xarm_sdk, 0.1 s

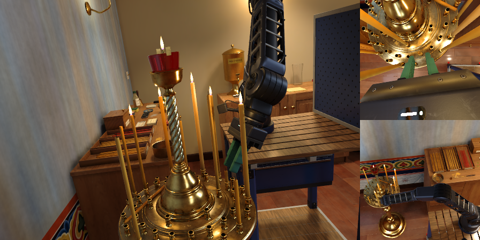R 409 646 165, 49 11 -87, 21 -98 0, 28. Camera 508 1255 478, 3 -96 -27, -99 0 -14
arm.set_servo_cartesian([409.1, 646.3, 165.3, -179.8, -30.0, 11.9])
arm.set_gripper_position(220)

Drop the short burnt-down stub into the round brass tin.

arm.set_servo_cartesian([422.7, 649.5, 144.5, -179.8, -30.0, 11.9])
